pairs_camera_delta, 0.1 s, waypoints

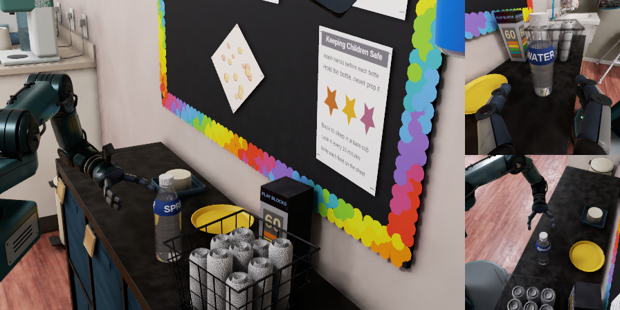R -235 96 1322, 77 46 -44, -60 29 -75, 95, tips 0 -55 122, 10 55 123, -10 55 123. Camera 709, 1 -93 -36

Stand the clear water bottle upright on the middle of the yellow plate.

position x=+0 y=+0 z=+0 rotation rx=+0.3 ry=+0.0 rz=+0.1 grip=-1 thumb thumb_x=+0 thumb_y=+1 thumb_z=+0 index index_x=+0 index_y=+0 index_z=-1 middle middle_x=+0 middle_y=+0 middle_z=-1
